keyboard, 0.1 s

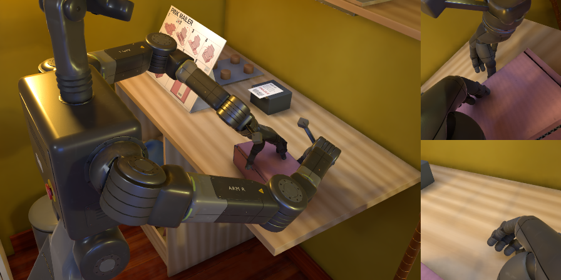R 330 853 1099, -37 81 45, 78 0 63, 61, tips 15 9 124, 21 85 125, 4 85 125, -13 85 121, -27 87 109. L 196 814 1037, 5 100 2, -91 6 -41, 96, tips 15 13 123, 21 -107 124, 4 -112 124, -13 -107 122, -28 -104 102. Base. Camera 1797, 2 58 81, 100 -4 0

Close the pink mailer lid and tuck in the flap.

R> z4 L> middle 0 2 0
